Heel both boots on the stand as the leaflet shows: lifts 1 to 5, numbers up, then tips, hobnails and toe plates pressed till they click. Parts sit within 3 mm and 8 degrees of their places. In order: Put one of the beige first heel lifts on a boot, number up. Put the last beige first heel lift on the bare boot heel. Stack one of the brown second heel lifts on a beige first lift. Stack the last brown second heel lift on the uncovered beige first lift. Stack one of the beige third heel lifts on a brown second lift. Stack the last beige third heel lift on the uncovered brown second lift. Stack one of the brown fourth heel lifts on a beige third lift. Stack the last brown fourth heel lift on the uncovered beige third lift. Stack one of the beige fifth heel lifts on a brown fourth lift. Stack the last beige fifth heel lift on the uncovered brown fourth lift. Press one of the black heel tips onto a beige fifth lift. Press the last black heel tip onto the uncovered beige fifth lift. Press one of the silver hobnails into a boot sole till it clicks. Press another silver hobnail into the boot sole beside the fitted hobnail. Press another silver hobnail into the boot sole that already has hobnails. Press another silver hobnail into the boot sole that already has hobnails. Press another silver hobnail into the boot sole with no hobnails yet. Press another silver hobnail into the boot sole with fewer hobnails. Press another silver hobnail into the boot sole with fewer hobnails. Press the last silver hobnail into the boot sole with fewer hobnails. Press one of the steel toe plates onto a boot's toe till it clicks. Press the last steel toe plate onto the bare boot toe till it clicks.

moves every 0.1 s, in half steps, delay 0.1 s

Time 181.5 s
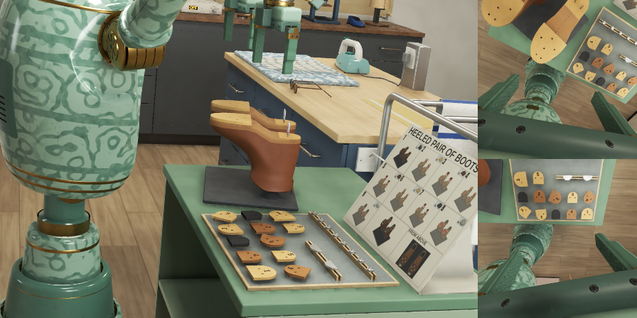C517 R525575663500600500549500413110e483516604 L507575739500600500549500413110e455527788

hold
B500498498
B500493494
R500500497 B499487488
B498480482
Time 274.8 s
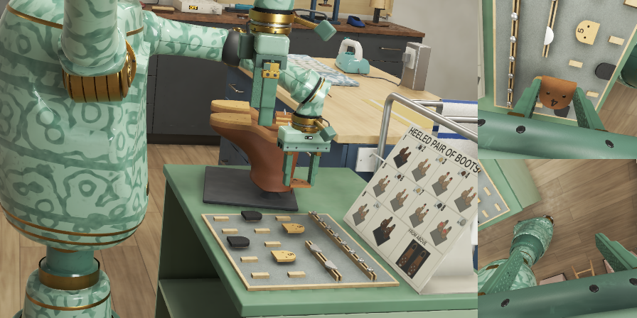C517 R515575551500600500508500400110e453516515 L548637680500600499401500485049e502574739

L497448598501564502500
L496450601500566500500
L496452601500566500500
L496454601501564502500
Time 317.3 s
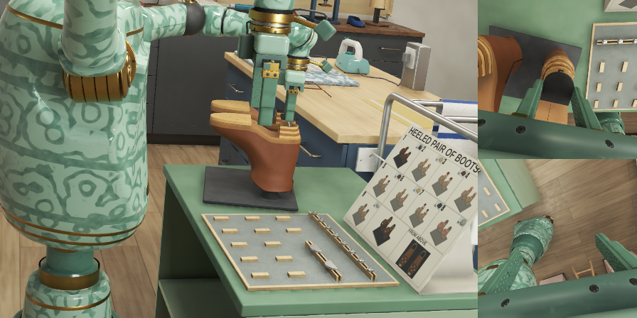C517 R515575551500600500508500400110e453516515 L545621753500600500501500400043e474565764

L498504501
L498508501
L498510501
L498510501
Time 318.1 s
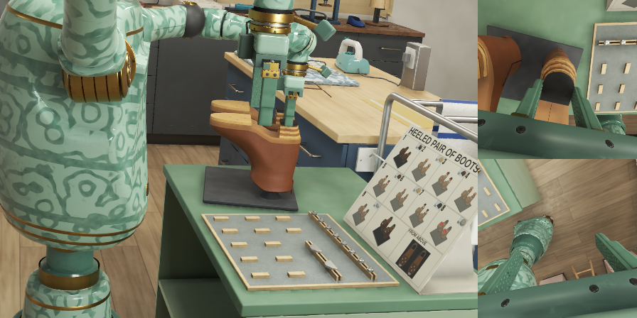C517 R515575550500600500508500400110e453516515 L545625753501600500501500400044e474566764

L498524501500500503500
L498520501
L498508501
L498498501
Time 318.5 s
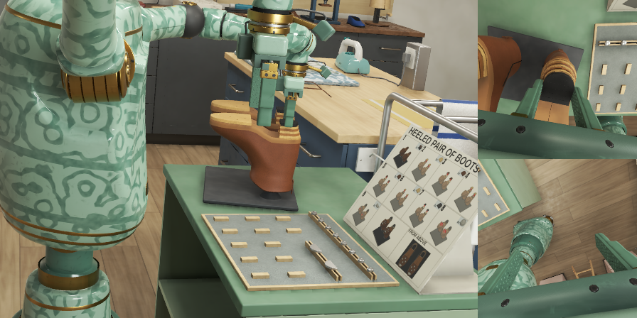C517 R515575550500600500508500400110e453516515 L545625753501600501501501400044e474566764

L498496501
hold
hold
hold
L498496501498500501510
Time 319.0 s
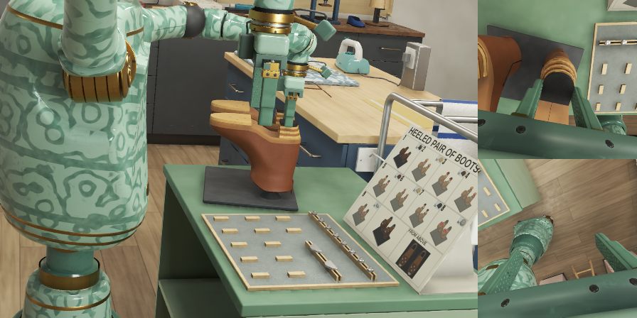C517 R515575551500600500508500400110e453516515 L545625753500600501501501400044e474566764

hold
L497488500
L499478498
L500466500
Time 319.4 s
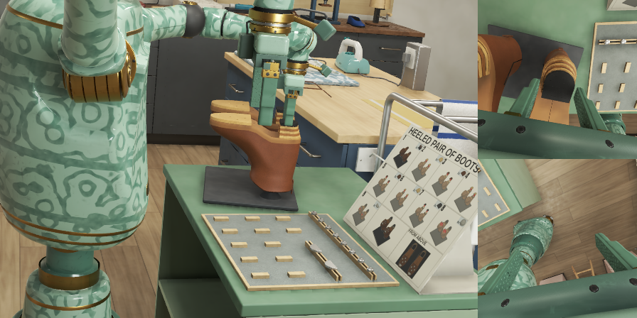C517 R515575551500600500508500400110e453516515 L545622753500600500501500400054e474565764

L500462500
L500474500
hold
hold
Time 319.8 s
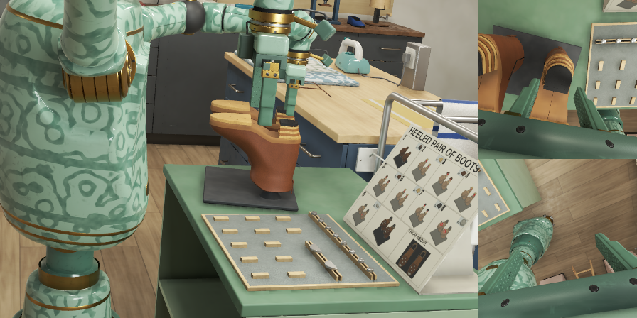C517 R515575551500600500508500400110e453516515 L545617753500600500501500400054e474563764

hold
B502497500
B506491500
B512482500
B518474500
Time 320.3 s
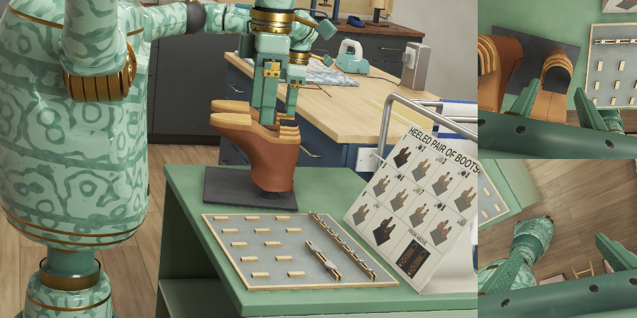C517 R517574549500600499508499400110e456516511 L547617751500600500501500400054e477563760

B522468501
B524466501
B524466501
B522469500
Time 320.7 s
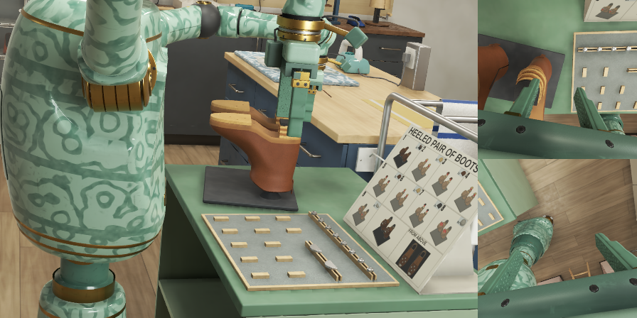C517 R528575535500600500508500400110e467516497 L558617738500600500501500400054e488563746

B517475500
B512483500
hold
hold
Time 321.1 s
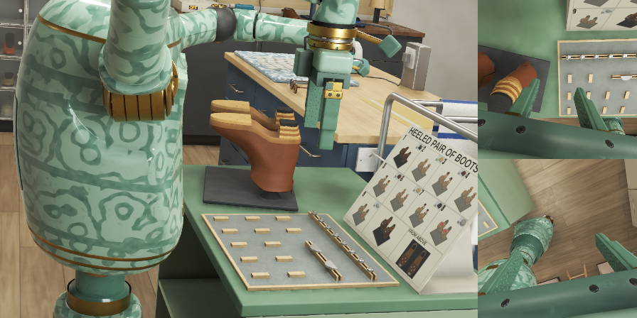C517 R536575526500600500508500400110e473516490 L565617728499600500501500400054e494563739

hold
hold
hold
hold
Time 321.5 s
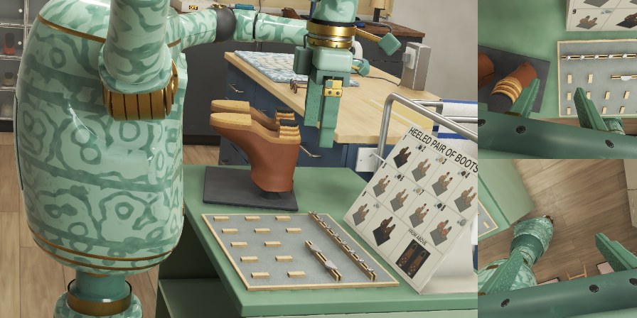C517 R535575526500600500508500400110e473516490 L565617729500600500501500400054e494563739

hold
hold
hold
hold
